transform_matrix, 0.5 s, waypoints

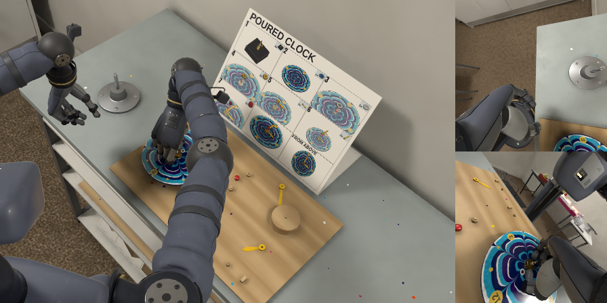R 579 -174 37, -4 3 -100, -96 26 4, 14, tips 17 27 106, 17 67 107, 6 44 74, -10 40 66, -21 39 60. L 599 37 147, -5 -57 -82, -7 -81 58, 32, tips 15 -23 124, 24 -70 125, 6 -70 125, -10 -41 66, -22 -39 60. Base. Camera -191 -281 1112, 60 -2 -80, 5 -100 6
right matrix: -0.262 -0.964 -0.037 0.579 -0.965 0.261 0.030 -0.174 -0.019 0.044 -0.999 0.037; gripper: 0.014; thumb: 0.017 0.027 0.106; index: 0.017 0.067 0.107; middle: 0.006 0.044 0.074; ring: -0.010 0.040 0.066; little: -0.021 0.039 0.060
left matrix: 0.997 -0.066 -0.051 0.599 -0.083 -0.815 -0.574 0.037 -0.004 0.576 -0.817 0.147; gripper: 0.032; thumb: 0.015 -0.023 0.124; index: 0.024 -0.070 0.125; middle: 0.006 -0.070 0.125; ring: -0.010 -0.041 0.066; little: -0.022 -0.039 0.060
base: 0.000 0.000 0.000

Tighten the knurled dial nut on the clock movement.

right matrix: -0.194 -0.980 -0.031 0.579 -0.981 0.194 0.009 -0.176 -0.003 0.033 -0.999 0.038; gripper: 0.009; thumb: 0.017 0.032 0.106; index: 0.017 0.062 0.107; middle: 0.006 0.043 0.073
left thumb: 0.014 -0.023 0.124; ring: -0.010 -0.041 0.065; little: -0.021 -0.039 0.059
